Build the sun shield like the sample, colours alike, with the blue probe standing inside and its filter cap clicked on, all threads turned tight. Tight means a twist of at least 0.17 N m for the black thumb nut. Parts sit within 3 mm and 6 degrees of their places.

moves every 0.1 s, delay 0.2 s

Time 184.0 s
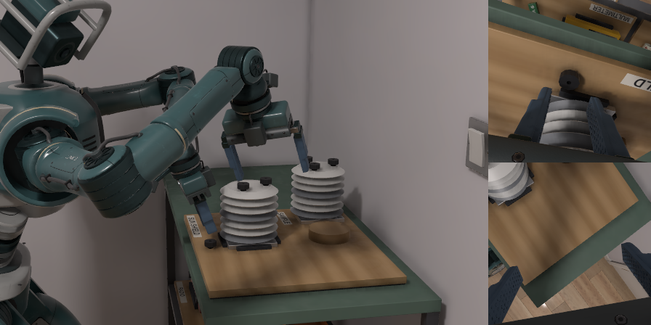C515 R512592565526591531595482473110e452577501 L483636613534594509475500597040e462573682

L500500500
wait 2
L500502500
L501505499
L501510499
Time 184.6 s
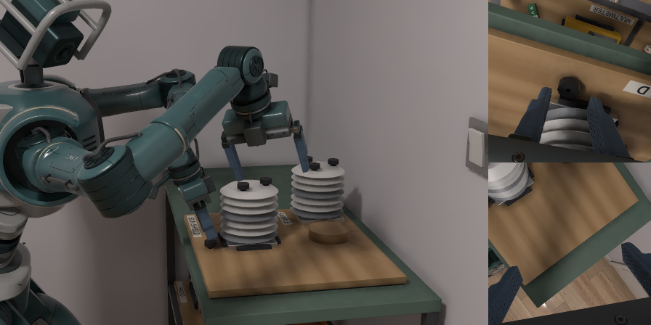C515 R512592565526591531595482473110e452577501 L483637613534594509475500597040e462573682

L500513498499500500500
L500511499
L500507499
L500504499
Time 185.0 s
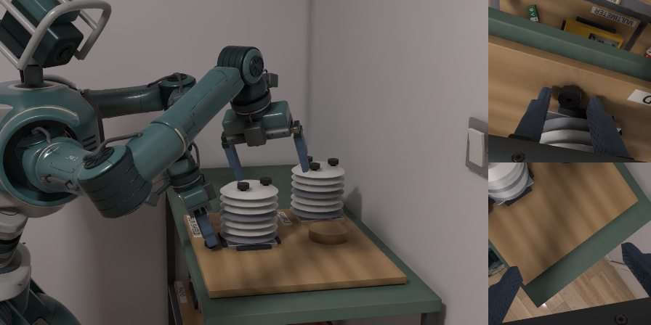C515 R512592565526591531595482473110e452577501 L483642612534594508476501597040e462576681

hold
L500500500
L500499500500500500460
hold
hold
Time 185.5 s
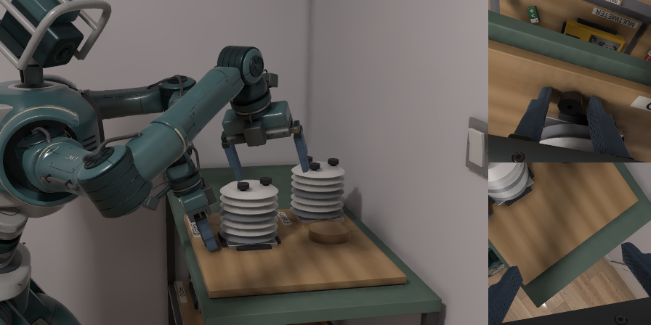C515 R512592565526591531595482473110e452577501 L483643612534594508476501597040e462576681

hold
hold
hold
hold
